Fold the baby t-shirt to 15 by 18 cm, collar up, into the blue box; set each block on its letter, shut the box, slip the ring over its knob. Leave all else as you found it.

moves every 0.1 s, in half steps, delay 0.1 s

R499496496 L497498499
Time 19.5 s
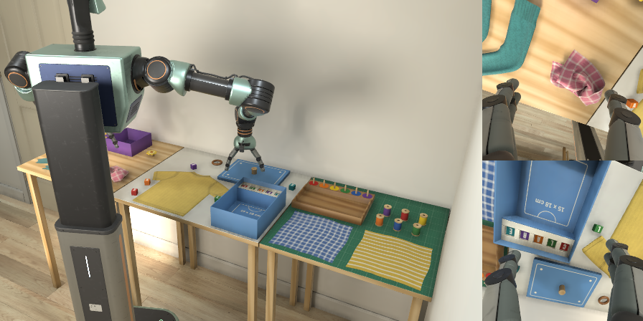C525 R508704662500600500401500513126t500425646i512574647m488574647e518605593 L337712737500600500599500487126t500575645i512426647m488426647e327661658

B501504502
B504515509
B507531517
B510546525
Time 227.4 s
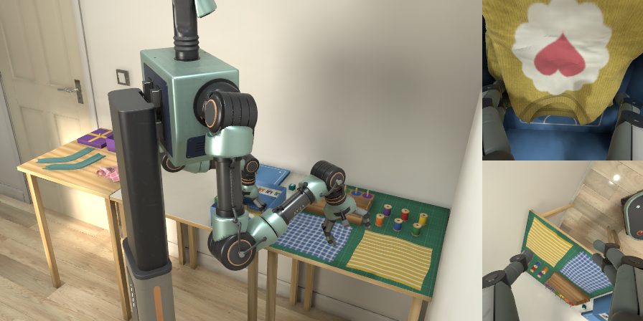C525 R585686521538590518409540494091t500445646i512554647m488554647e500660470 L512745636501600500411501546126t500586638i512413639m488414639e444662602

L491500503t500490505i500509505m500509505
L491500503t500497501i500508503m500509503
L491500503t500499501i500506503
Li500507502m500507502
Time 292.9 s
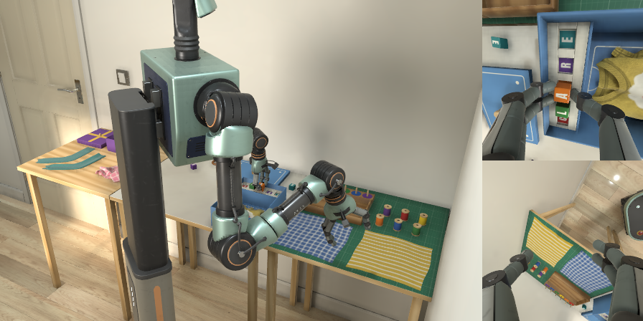C525 R585686521539590518409540494091t500445646i512554647m488554647e499660470 L526724661509598518454520414020t500518645i512482646m488481646e450660615

hold
hold
L501500497500498500500
L503500497500496500500
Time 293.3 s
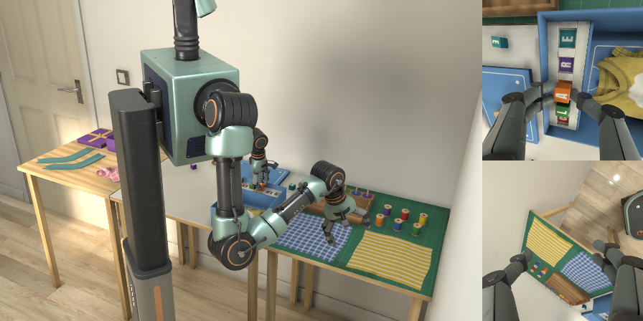C525 R585686521539590518409540494091t500445646i512554647m488554647e499660470 L526724662509598518454520414020t500518645i512482646m488481646e449660616

L502502499
hold
L498502501
hold
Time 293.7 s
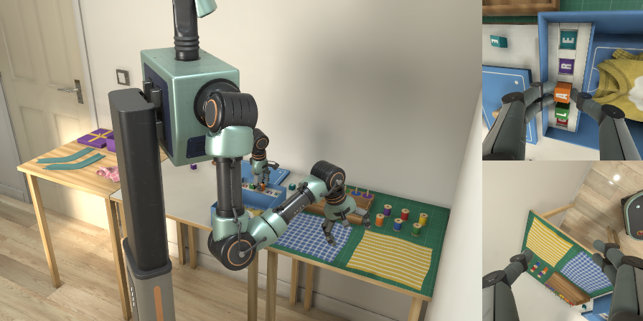C525 R585686521538590519409540494091t500445646i512554647m488554647e499660470 L526725661509598518455520413020t500518645i512482646m488481646e450660615

L497502499
L499502498
hold
L497500499
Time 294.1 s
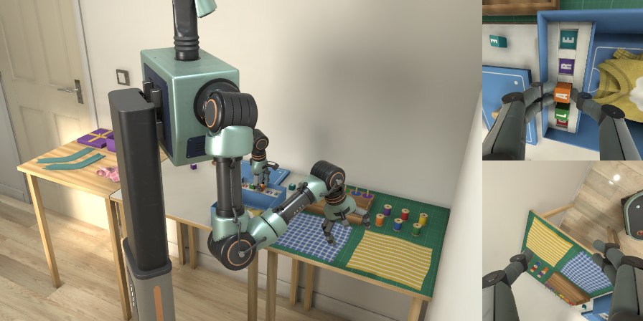C525 R585686521539590519409540494091t500445646i512554647m488554647e499660470 L526726661509598518455520413020t500518645i512482646m488481646e450660615

L497500499
hold
hold
Lt500506500i500501500m500501500
Lt500505499i500501500m500501500
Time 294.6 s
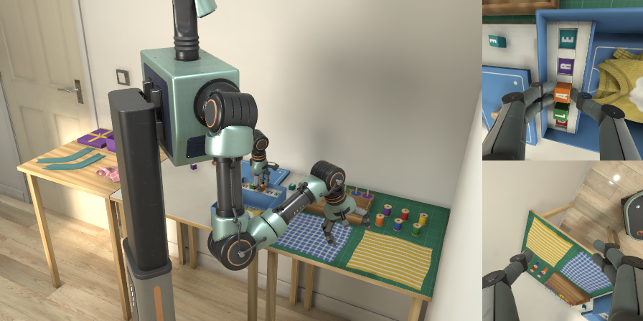C525 R585686521539590518409540494091t500445646i512554647m488554647e499660470 L526726661509598518455520413020t500518645i512482646m488481646e450660615

Li500501500m500499500
Lt500505499i500499500m500499500
Lt500503500i500499500
Lt500501501
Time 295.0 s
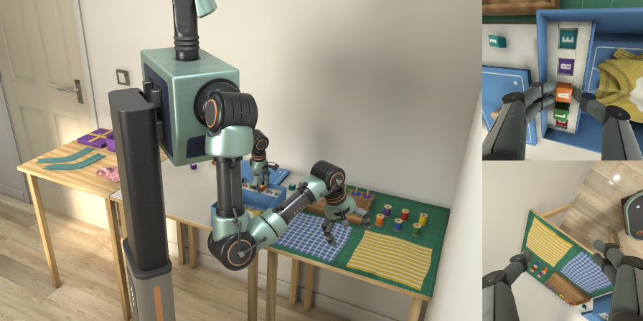C525 R585686521539590518409540494091t500445646i512554647m488554647e499660470 L526726661509598518455520413025t500524644i512482646m488481646e450660615

hold
hold
Lt500498501
hold
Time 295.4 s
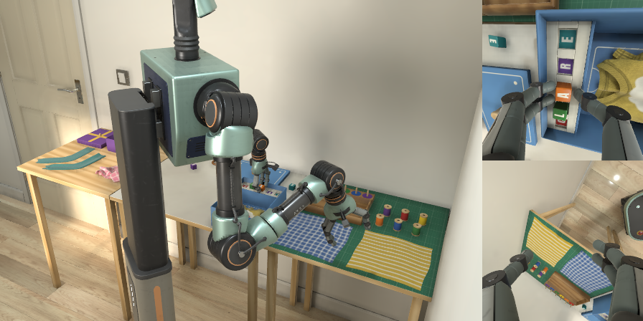C525 R585686521539590519409540494091t500445646i512554647m488554647e499660470 L526726661509598518455520413027t500525645i512482646m488480646e450660615

Lt500498500i500501500
hold
Lt500501499
Lt500502499
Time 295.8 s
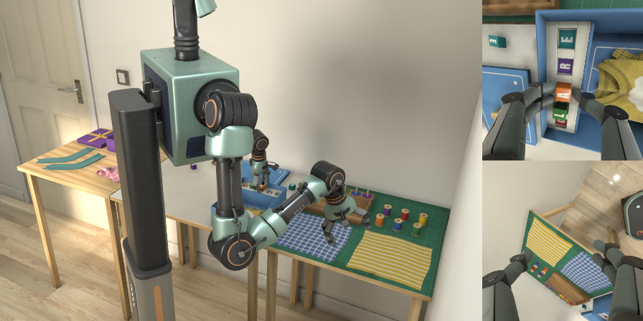C525 R585686521539590518409540494091t500445646i512554647m488554647e499660470 L526726661509598518455520413025t500523645i512482646m488480646e450660615

Lt500503499
L497494499t500501500
L497490499
L500486500
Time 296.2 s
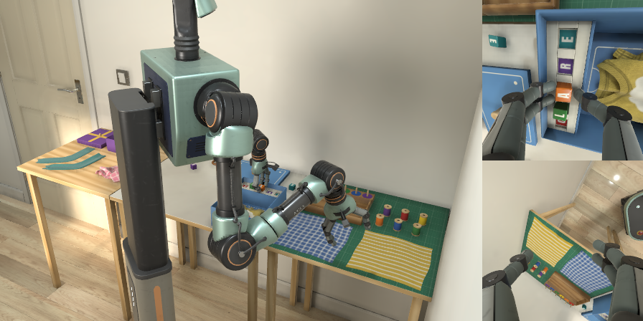C525 R585686521539590519409540494091t500445646i512554647m488554647e499660470 L526726661509598518455520413027t500525644i512482646m488480646e450660615

L500482500t500500501
L500476500
L497470499
L497466499
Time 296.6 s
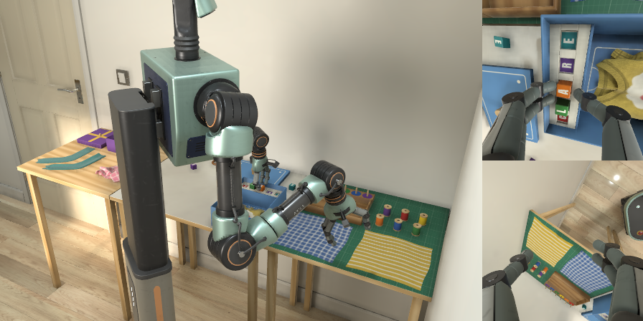C525 R585686521539590518409540494091t500445646i512554647m488554647e499660470 L526723661509598518455520413027t500525645i512482646m488480646e450660616

L497468499
L499468498
L499476498
hold
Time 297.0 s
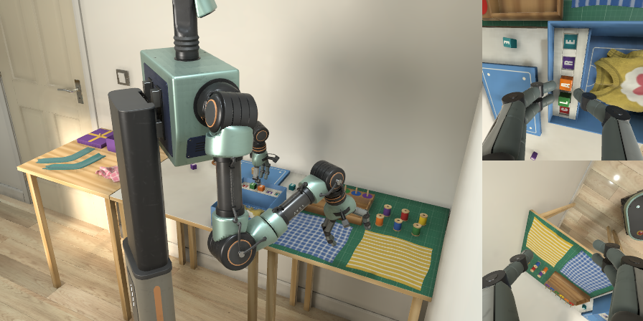C525 R585686521539590518409540494091t500445646i512554647m488554647e499660470 L526716661509598518455520413027t500525645i512482646m488480646e449660617

hold
hold
L487498505500496500500t500504500i500489500m500491501
L476496511498492501500
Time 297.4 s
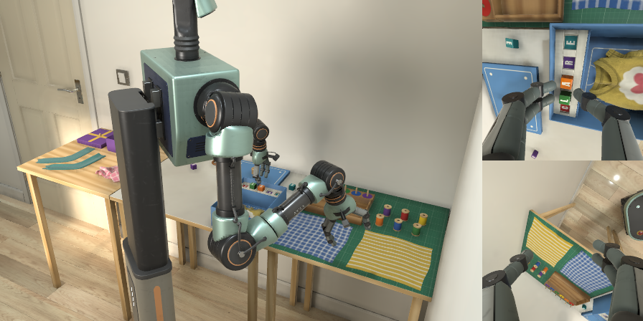C525 R585686521538590518409540494091t500445646i512554647m488554647e499660470 L526715661509598518455520413027t500525645i512482646m488480646e449660617

L466496516498488501500
L460498518498486501500
L452498521498484501500t500501500
L447496523497482499500
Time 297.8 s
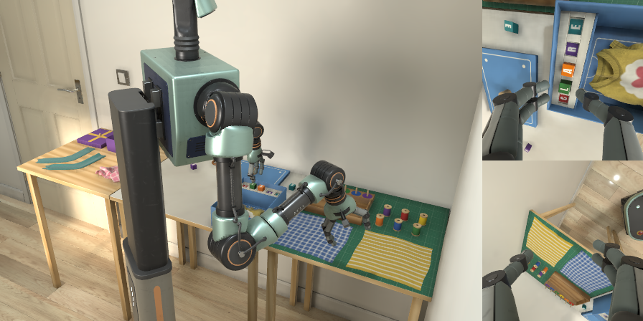C525 R585686521539590519409540494091t500445646i512554647m488554647e499660470 L519715665507598517463519409040t500529645i512472646m488472647e444658621

L439496526496478499500
L433496528496476501500
L432498529496474501500
L428498530496470501500
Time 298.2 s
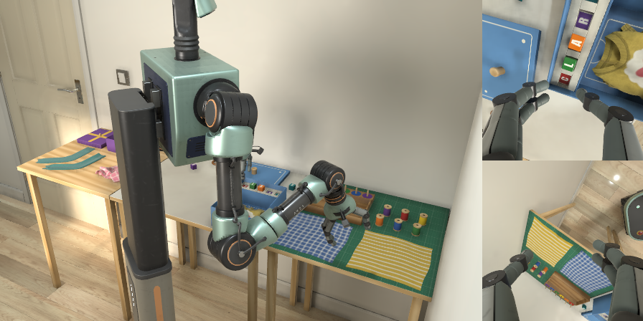C525 R585686521538590519409540494091t500445646i512554647m488554647e499660470 L507714670504599516478516404041t500530645i512472646m488472647e433654629

L431498527496466499500
L432498524496464501500
L434500523496464501500
L435502521498462501500
